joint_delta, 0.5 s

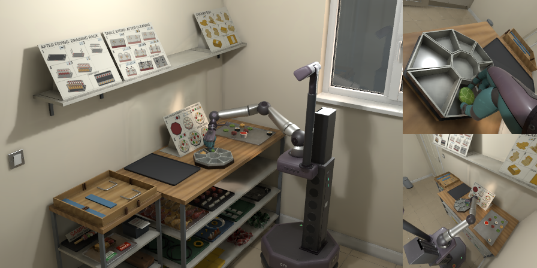R joints 14 68 64 59 -21 71 -80, 606 231 42, 0 0 -100, -30 96 0, 21, tips 15 22 124, 15 71 125, 6 44 67, -10 42 59, -22 41 54. Torso joints 608. Base. Camera -1119 2803 1406, 53 -76 -37, -82 -57 0

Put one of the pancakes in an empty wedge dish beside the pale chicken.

R500501499501499497499485t500502500i501498500m500500500r500500500l501499501 B500500500
